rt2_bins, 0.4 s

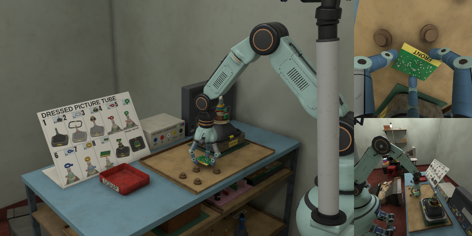R 464 69 41, -1 0 -100, 100 2 -1, 61, tips 0 -37 146, 34 19 146, -34 19 146. Base. Camera -415 1086 722, 67 -65 -35, -70 -72 0

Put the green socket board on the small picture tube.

0 129 127 143 128 128 128 172 128 128 128 128 128 128 128 128 128 128 128 128
